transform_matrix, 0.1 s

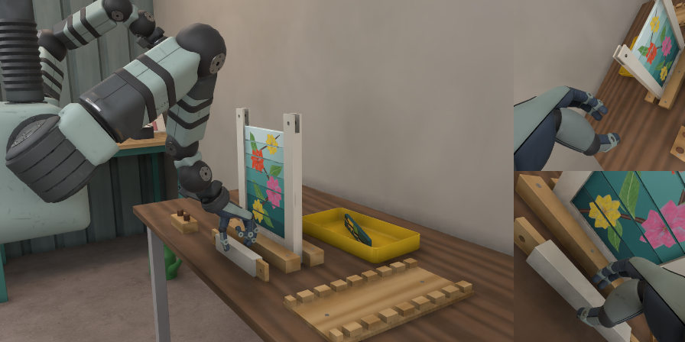R 446 -38 43, 1 0 -100, 100 1 1, 40, tips 12 13 105, 20 66 106, 5 66 106, -8 34 55. L 446 271 385, -1 0 -100, -94 34 1, 30, tips 13 -18 104, 20 -61 105, 5 -61 105, -8 -34 55. Base. Camera 20 -910 422, 47 86 -21, 87 -49 -3
right matrix: -0.006 1.000 0.008 0.446 1.000 0.006 -0.001 -0.038 -0.001 0.008 -1.000 0.043; gripper: 0.040; thumb: 0.012 0.013 0.105; index: 0.020 0.066 0.106; middle: 0.005 0.066 0.106; ring: -0.008 0.034 0.055
left matrix: -0.336 -0.942 -0.012 0.446 -0.942 0.336 0.003 0.271 0.001 0.013 -1.000 0.385; gripper: 0.030; thumb: 0.013 -0.018 0.104; index: 0.020 -0.061 0.105; middle: 0.005 -0.061 0.105; ring: -0.008 -0.034 0.055
base: 0.000 0.000 0.000

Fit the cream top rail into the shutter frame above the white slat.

right matrix: -0.006 1.000 0.010 0.446 1.000 0.006 0.000 -0.038 -0.001 0.010 -1.000 0.030; index: 0.020 0.066 0.105
left matrix: -0.337 -0.942 -0.012 0.446 -0.942 0.337 0.004 0.271 0.001 0.012 -1.000 0.385; thumb: 0.013 -0.017 0.104; ring: -0.008 -0.034 0.056
